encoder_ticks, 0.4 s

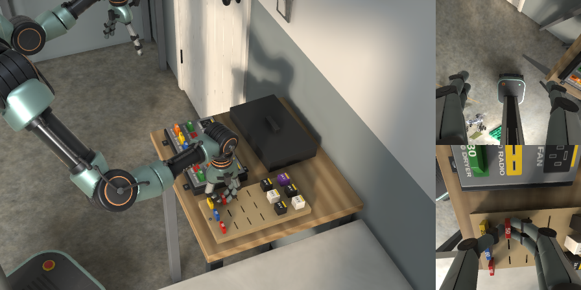R joints 7 40 80 39 -86 20, 453 -507 21, 4 -2 -100, 89 -44 5, 6, tips 0 -13 146, 12 11 147, -12 10 147. L joints 48 -20 62 -14 -111 100, 617 69 196, 0 0 -100, 0 -100 0, 126, tips 0 75 145, 12 -74 147, -12 -74 147. Torso joints 856. Base. Camera -318 -1155 1243, 53 46 -71, 66 -75 1
2125,2506,2957,2489,1067,2275,6,0,-13,146,12,11,147,-12,10,147,2596,1824,2750,1889,786,3184,126,0,75,145,12,-74,147,-12,-74,147,856,0,0,2048

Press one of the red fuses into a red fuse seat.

2119,2538,3033,2522,1014,2321,0,0,30,113,12,-22,126,-12,-25,124,2595,1824,2751,1889,785,3184,126,0,75,145,12,-74,147,-12,-74,147,856,0,0,2048
